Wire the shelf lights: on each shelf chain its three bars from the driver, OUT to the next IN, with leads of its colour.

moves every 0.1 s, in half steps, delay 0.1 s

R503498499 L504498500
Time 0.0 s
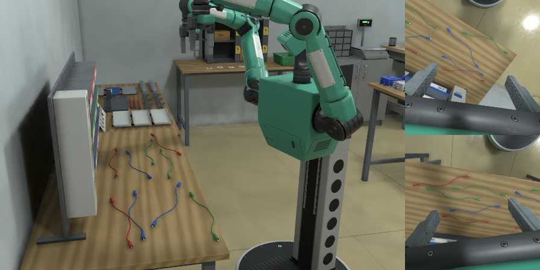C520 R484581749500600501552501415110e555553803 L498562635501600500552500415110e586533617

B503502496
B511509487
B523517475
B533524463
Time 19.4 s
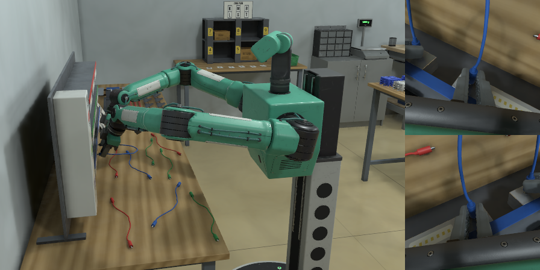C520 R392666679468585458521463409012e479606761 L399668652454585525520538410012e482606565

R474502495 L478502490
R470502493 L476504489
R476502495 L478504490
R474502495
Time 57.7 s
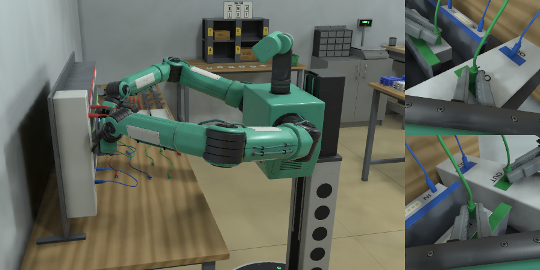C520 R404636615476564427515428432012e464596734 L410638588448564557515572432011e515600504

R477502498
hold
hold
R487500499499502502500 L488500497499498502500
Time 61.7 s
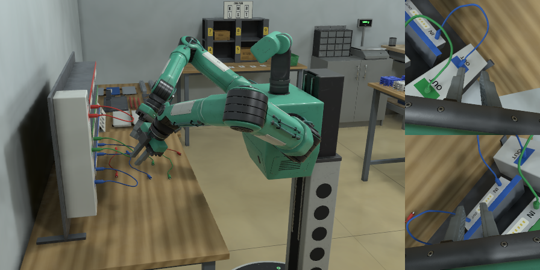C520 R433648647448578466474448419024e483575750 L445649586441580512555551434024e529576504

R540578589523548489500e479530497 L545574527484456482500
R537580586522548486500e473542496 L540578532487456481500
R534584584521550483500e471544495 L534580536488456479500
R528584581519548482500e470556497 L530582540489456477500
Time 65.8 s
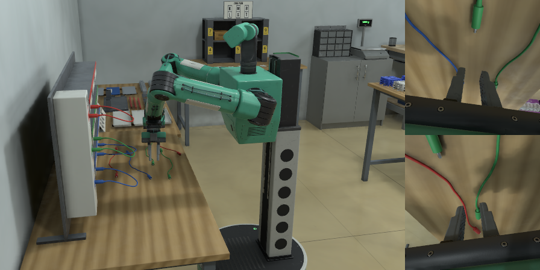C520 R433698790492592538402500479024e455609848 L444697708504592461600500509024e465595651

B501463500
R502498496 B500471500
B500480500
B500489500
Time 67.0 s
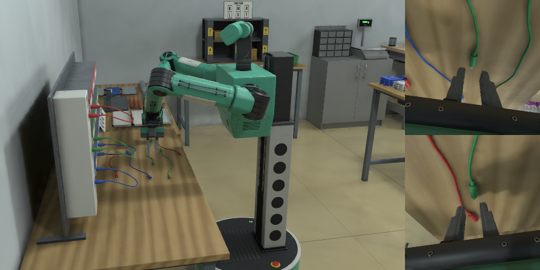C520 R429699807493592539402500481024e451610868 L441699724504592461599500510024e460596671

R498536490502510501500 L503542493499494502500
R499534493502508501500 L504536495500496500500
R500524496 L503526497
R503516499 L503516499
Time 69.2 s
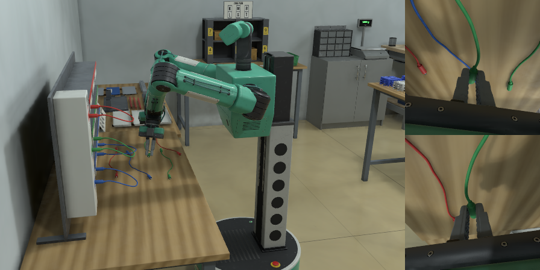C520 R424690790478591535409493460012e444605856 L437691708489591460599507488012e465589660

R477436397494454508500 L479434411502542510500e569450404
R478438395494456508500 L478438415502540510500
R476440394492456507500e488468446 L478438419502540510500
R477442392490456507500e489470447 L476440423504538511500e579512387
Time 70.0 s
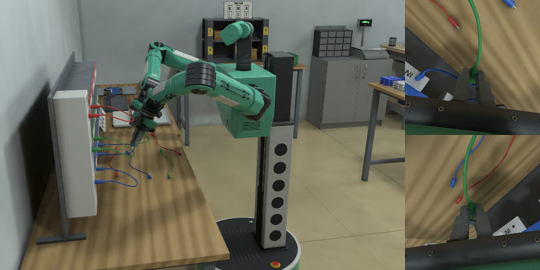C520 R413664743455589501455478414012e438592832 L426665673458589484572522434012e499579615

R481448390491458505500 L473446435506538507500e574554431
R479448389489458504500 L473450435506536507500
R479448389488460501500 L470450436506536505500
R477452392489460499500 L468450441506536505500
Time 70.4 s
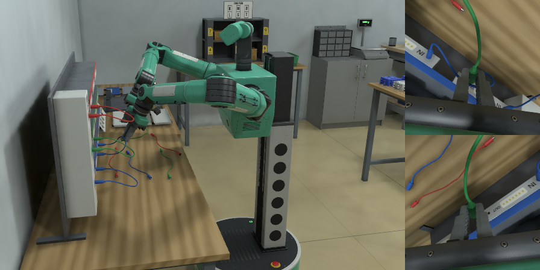C520 R408652718455587481484471406012e436590821 L420654658451587502550529419012e517588600

R474454395491460500500 L466452445506536505500
R475460407491466500500 L466460454507532503500
R475464420491470500500 L470464460505528503500
R481474445493478501500 L478472472503520503500
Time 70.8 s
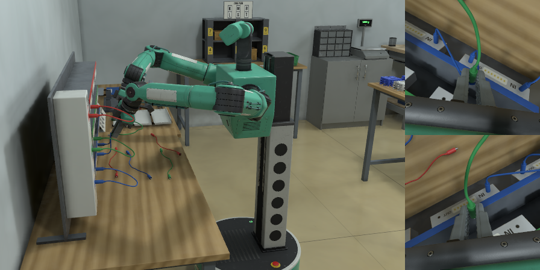C520 R401643695463586464510465407012e434593808 L412645647452585520527536411012e523594595

R490484469496486500500 L487478485501512503500
R497490488 L495482491
L502484492498500504500
L505486494
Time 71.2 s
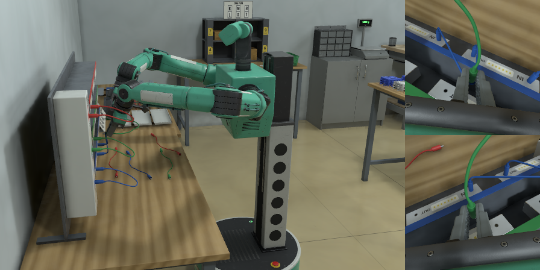C520 R398640689467585458519463409012e434595803 L409643644454585526518538409012e522596595

hold
hold
hold
R503500503
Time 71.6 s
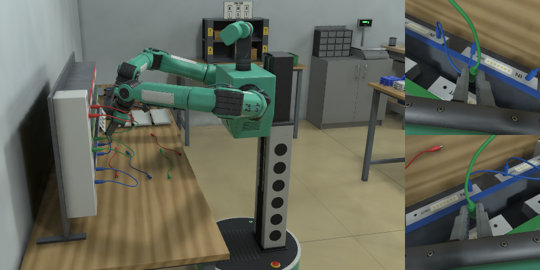C520 R399640689467585459519463409012e434595802 L409642643453584526519538410012e523596595

R502500505
hold
hold
hold
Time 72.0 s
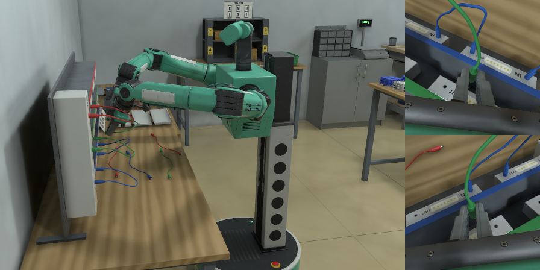C520 R399640689467585459518463409012e434595803 L409642643453584525519538409012e523596595

hold
hold
R500496496 L497494512499500502500
R495490487 L490490522497498505500
R491486476 L482486534498496510500
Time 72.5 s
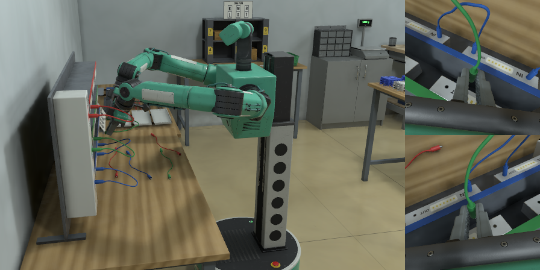C520 R399640688467585459518463409012e434595802 L408641644452584525519538409012e522596595

R488482468 L477482540498494514500e478482514
R486482467499498502500 L474484537496494514500e477480516
R487486476 L478486527498496510500e475488515
R486492487 L482490516e482492511
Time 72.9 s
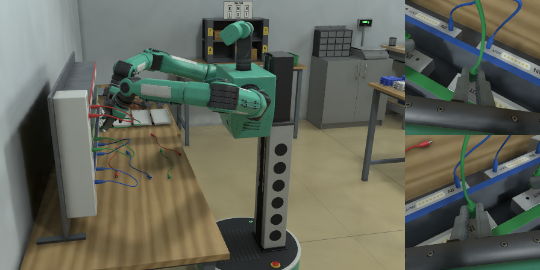C520 R396637681467585458519463409012e435595795 L403639652444580521519537409012e518592598

R485494495 L484494506e482496509
R486496498 L487498500499500502500e483502508
R487498499 L487498499
R491498500 L491498500
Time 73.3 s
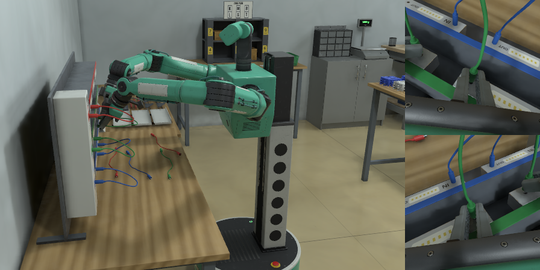C520 R392636679467584458520463409012e435595791 L399638652442579520519537409012e516591600

R493498501 L493496501
hold
L495496502
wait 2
L497498503499500502500
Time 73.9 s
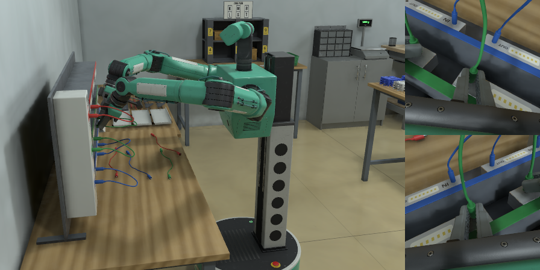C520 R391636679467585458519463409012e435596790 L399638652443580520519537409012e514591600

L495500502
R493498501 L491500500500500500500
R487500500 L486502498
R480500500 L481502498
R476502500499500502500 L478504496499500502500
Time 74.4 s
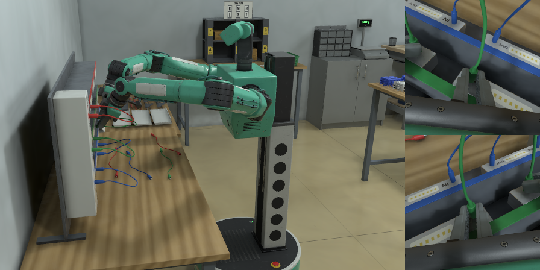C520 R391636679467585458520463409012e435597790 L398638652444580521519537409012e513591601

R474502499 L474504495
R472502498 L478504494
R476502500
L478506494
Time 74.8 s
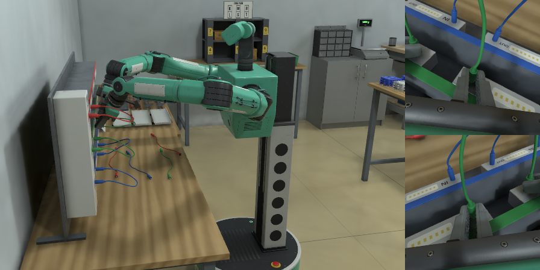C520 R390636679468585458520463409012e435598788 L397638652445581521518537409012e511592601

hold
hold
R476504500
R473504501
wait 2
R487500500499500502500 L487502499499500502500
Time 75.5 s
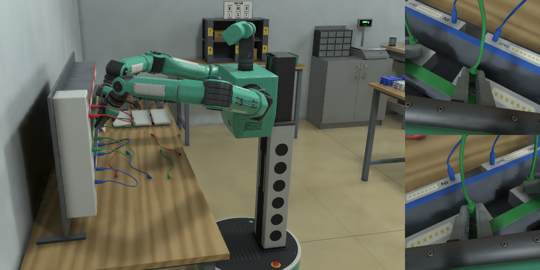C520 R390636679468585458520463409012e435598788 L397638652445581521518537409012e511592602

R497498501e502488505 L497500501
R505498503499500502500 L505500504499500502500
R511498505 L508500506
L508500506
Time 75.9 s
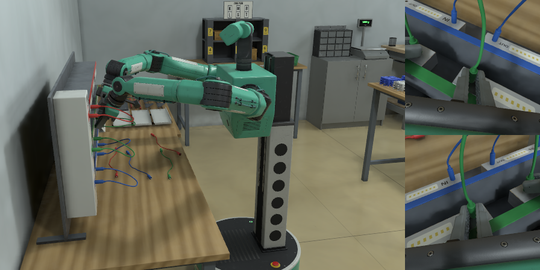C520 R390636679468585458520463409012e435596790 L397638652445581521518537409012e513591601

hold
L508498506
hold
R505496504500500500500 L505496504500500500500 B500500500
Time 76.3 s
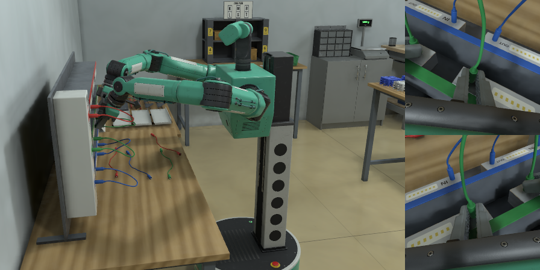C520 R390636679468585458520463409012e435595790 L397638652444580521518536409012e513591600

hold
hold
hold
R503496503 L503496503
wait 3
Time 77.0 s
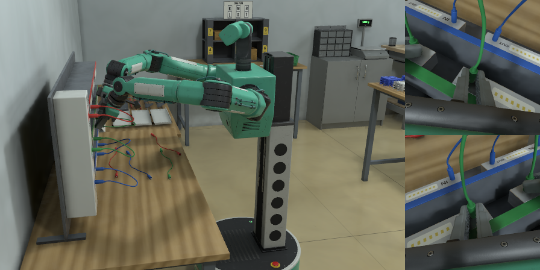C520 R390636679468585458520463409012e435596790 L397638652444580521518536409012e513591600

R503496503499500502512 L503496503499500502512
hold
R503498503500500500500 L503498503500500500500
hold
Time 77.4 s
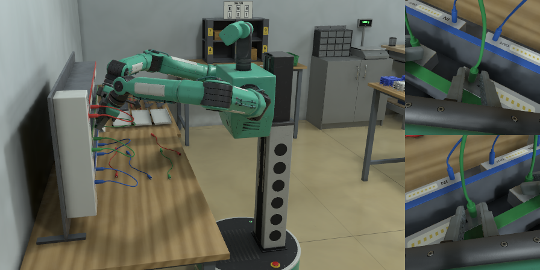C520 R390636679467585458521463409024e435595790 L397638652444580521518536409024e513591600

hold
R506496505 L508496502
R516492508501500498500 L516492503501500498500
R526484514 L528484502
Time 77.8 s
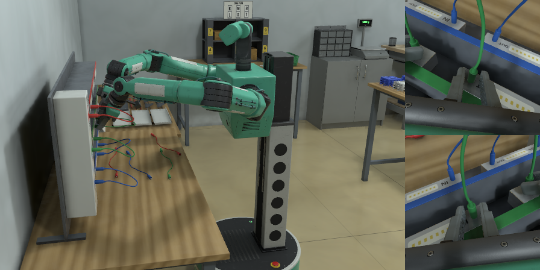C520 R391636679468585458520463409024e435595790 L398638652444580521518537409024e513591600

R534480522500502500500 L538480500498498499500
R545480536499508502500 L554480503497492501500
R558486551503516503500 L570484506498486499500
R570498568506524501500 L585496511497478497500e548488487
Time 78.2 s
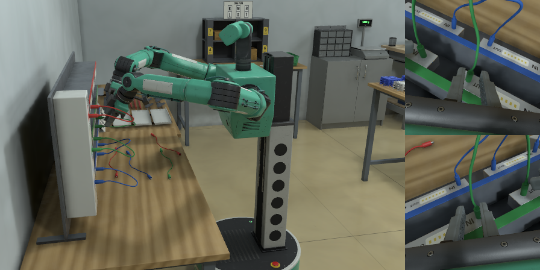C520 R399632685465585460516464408024e435591796 L408634652444581518522536409024e520591598

R578512580507530499500 L594508515495470496500e544486492
R578524593509534500500 L595520524495466496500e533488495
R572534602509534500500 L587530531496466494500e515488500
R564542605510534498500 L577538538497466492500e494484508
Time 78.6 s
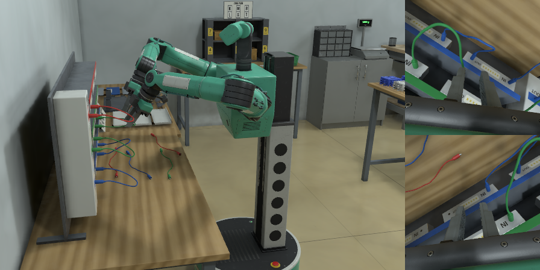C520 R416636702458587474495469405024e438583807 L427637655443582503543532416024e530589595

R553548608510536498500 L568546545497466492500e475478517
R541556612509536495500 L554552549496466494500
R529560613509536495500 L542558552497464492500
R516568613509536495500e501512549 L527564556499464493500
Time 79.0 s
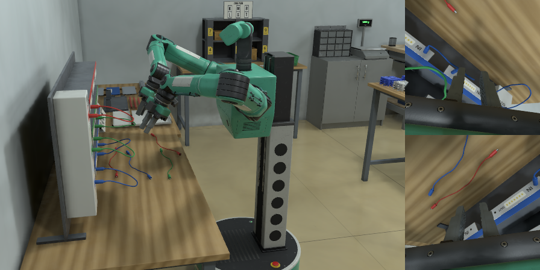C520 R426647726455589491470475408024e440581819 L441648664449585486565527429024e526584598

R502572609509536495500e500520548 L512568559499464493500
R490572603509536495500 L497570558500464491500
R477574597509536495500 L483572556502464492500e385504581
R464578591508536493500 L469576554501464494500e388516585
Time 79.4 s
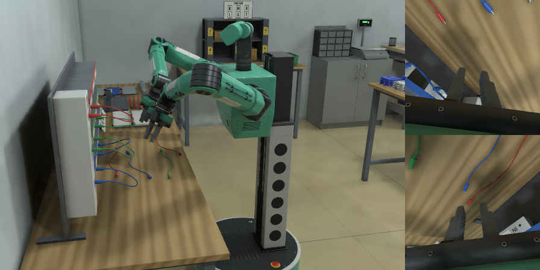C520 R426663749458590509445482418024e440585830 L442663676460587472584522450024e504580611

R451576583508538493500 L455576550501464494500
R437576570508538493500 L440574545502462492500
R428572555505538494500 L428572537503462493500
R420566540505538494500 L417568528503462493500
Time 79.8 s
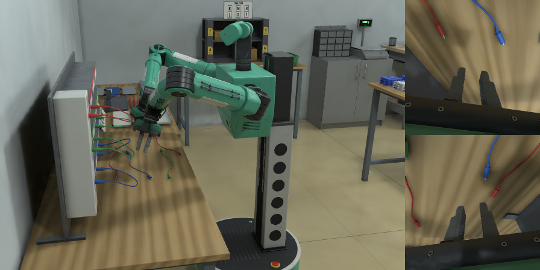C520 R413681766468592525423490437024e438595837 L431680687475589462596517476024e481586630

R410560527506538492500 L408562517503462493500
R412552514503536493500e479540455 L408552508503464495500
R420542502503532495500e481540451 L416542501503468497500
R440526496502522496500e483536455 L435526497503476499500
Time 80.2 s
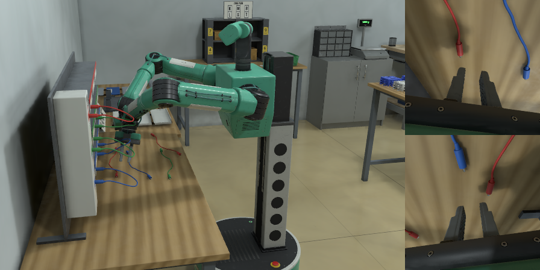C520 R394694772483592535408497461024e434605832 L411694691491591459599511504024e467600645

R460514495501514498500e489526466 L457514493503486499500
R480504495500508500500e493516477 L478504494502492501500
R495500496e497508488 L494500495
hold
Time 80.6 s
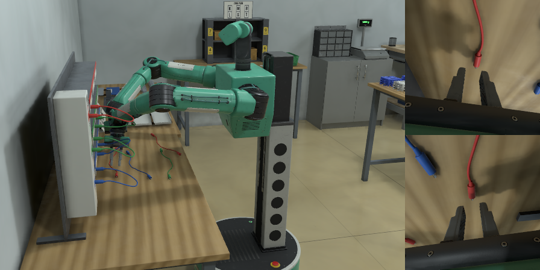C520 R386698771489592537404500471024e432611826 L402697690497591460598510515024e463607651

hold
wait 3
R501496498
hold
hold
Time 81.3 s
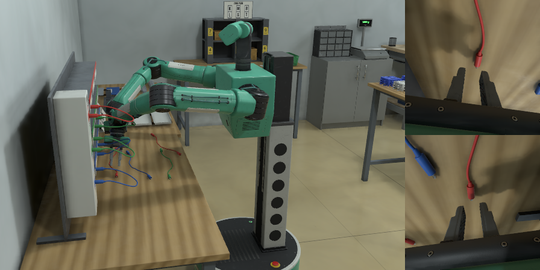C520 R386698771488592537404500470024e432611826 L402697690496591460598511515024e463607650

R503500499
R503508499500506500500 L503508499500498500500
R503518497502512501500 L506518496498494499500
R503528495503514499500 L508532493498492499500
R503534495503512499500 L508538493498492499500
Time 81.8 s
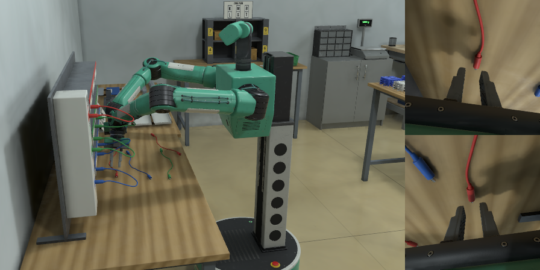C520 R386700771490592538403500475024e431612824 L403700690497591459598510517024e462608651

R503532497502508501500 L506534496
R503524499 L503526499
R503516499 L503516499
R503508499 L503508499
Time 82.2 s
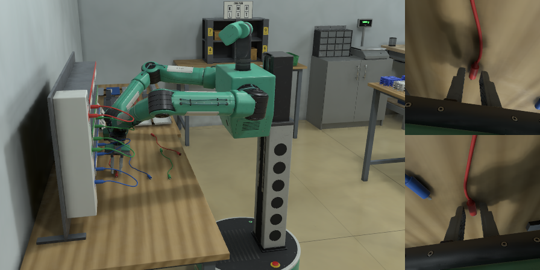C520 R386707770493591540402500481024e431617821 L403707689499591458597510520024e461613652

L503502499
R502504501
R502504501500500500477 L502500501500500500477
hold
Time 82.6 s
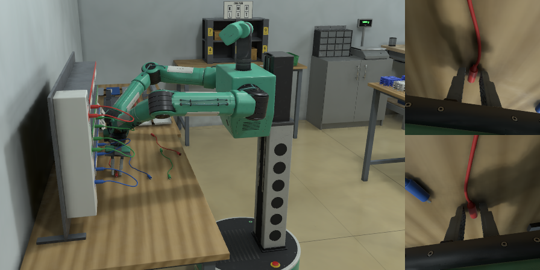C520 R386708770492591540402500481024e431617821 L404708689499591458597510520023e461614652

L501500498
hold
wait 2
R502500501 L503496499
R504494500 L504490500
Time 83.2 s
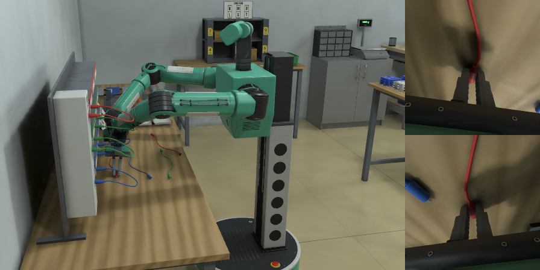C520 R386708770492591540402500481011e431617820 L404708689499591458597510520011e461614652

R515480500499494502500 L514478502500506500500
R530464503499488502500 L531466504499512502500
R552450502498482504500 L554452503498518504500e520448472
R572438498499474506500 L572440498500526504500
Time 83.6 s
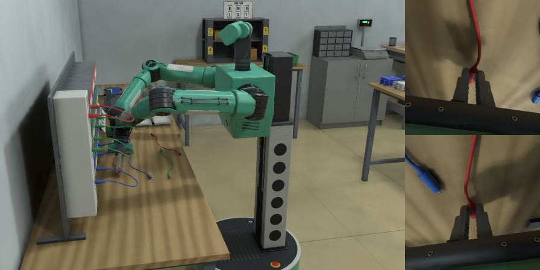C520 R390703770489591539403499475012e431614824 L408703689496591458598511514011e463610649

R581430491498468508500 L583430492500532504500
R585422482497464507500e518442528 L586422485499536506500
R582416470497462507500e518440519 L582416476499538506500
R576412460495462506500e516446508 L572412469502536505500
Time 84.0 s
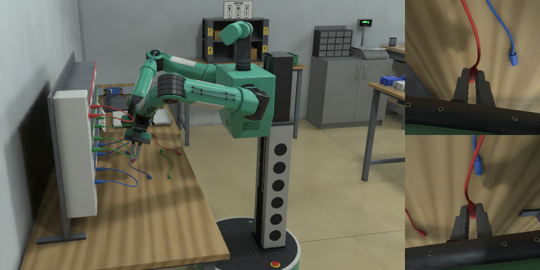C520 R408687767474591532413492451012e435602832 L426688687481590461598516489011e472594637

R566406449495462506500e516444499 L562406462502536505500
R556404440496462505500e515446487 L554404459502538505500
R546402433496462505500e514448480 L543402454502538505500
R538402427493464506500e515452478 L533402452502538505500
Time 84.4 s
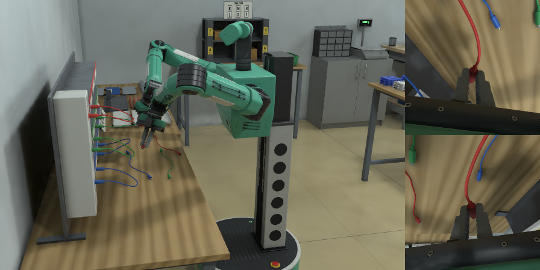C520 R421667755462590519431486429012e439589832 L438667678467589470590521462011e492582620

R527404422491464505500e514456475 L521402450502536505500
R518406418491462505500 L510404450502536505500
R506408415492462503500 L499406451502536505500
R495410412492464503500 L486408449504536506500
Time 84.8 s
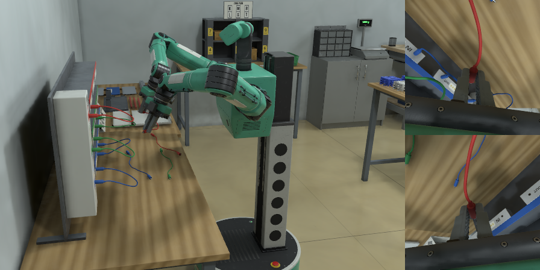C520 R426643735455589499458478412012e442577826 L442644666455588485572526436011e522581601

R482412410492464503500 L473412448505536504500
R471418410492464503500 L464418450503536503500e542518480
R460426411490464502500 L450426455502536505500e519510491
R448432412488464501500 L438430458505536504500e497510497
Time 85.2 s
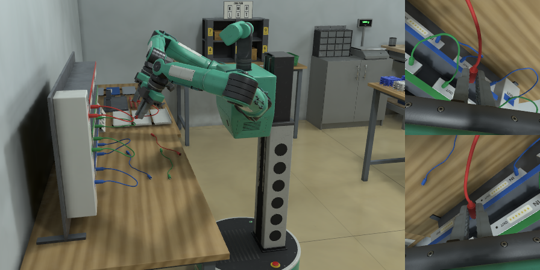C520 R421627717456588484480473406012e443575819 L435628656451587500554530422011e532585596

R437440413488464501500 L425440461505536504500e476504504
R430450417490464502500 L419450465503534503500
R430460428491468500500 L420458472503530503500
R437468440493472501500 L429468478503526503500
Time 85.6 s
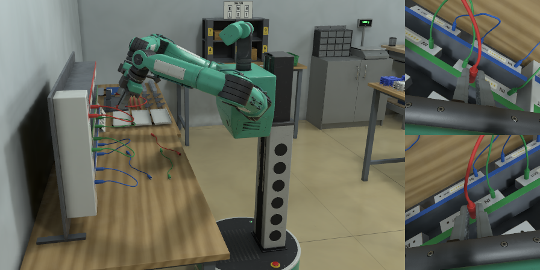C520 R407614698462586466507466406011e440578809 L418616647452586517532535412011e529586596

R455478459493480501500 L449478487504520502500
R473488478496488500500 L471486495502512501500
R488494492 L488492501499506502500
L499496502
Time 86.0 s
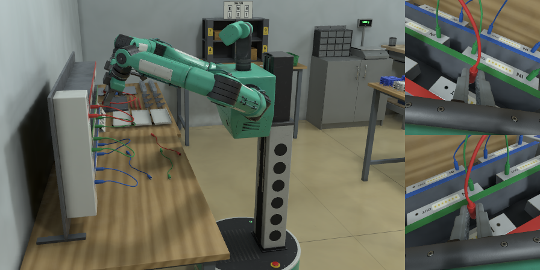C520 R397610690468585458519463409011e438583800 L407612644454585525519537409011e519586600

hold
hold
L501498503
hold
R502498505 L502498505
